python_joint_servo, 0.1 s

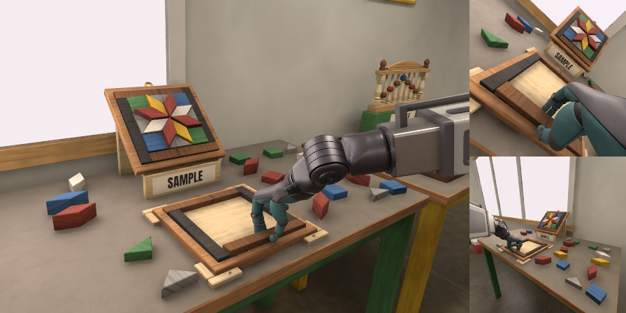R joints -63 76 54 -35 -55 65, 393 502 875, 1 1 -100, 98 22 1, 25, tips 15 27 121, 24 67 123, 7 67 123, -8 28 65, -17 31 57. Torso joints 703. Base. Camera -173 848 1281, 85 -39 -34, -40 -91 5
arm.servo_j([-1.095, 1.327, 0.054, -0.603, -0.962, 1.139])
arm.gripper.move(0.025)
arm.move_thumb(0.015, 0.027, 0.121)
arm.move_index(0.024, 0.067, 0.123)
arm.move_middle(0.007, 0.067, 0.123)
arm.move_ring(-0.008, 0.028, 0.065)
arm.move_little(-0.017, 0.031, 0.057)
torso.move(0.703)
base.move(0.000, 0.000, 0.000)

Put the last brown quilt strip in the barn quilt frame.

arm.servo_j([-1.096, 1.330, 0.053, -0.603, -0.964, 1.138])
arm.gripper.move(0.039)
arm.move_thumb(0.015, 0.018, 0.122)
arm.move_index(0.024, 0.075, 0.123)
arm.move_middle(0.007, 0.075, 0.122)
arm.move_ring(-0.008, 0.029, 0.069)
arm.move_little(-0.016, 0.031, 0.058)
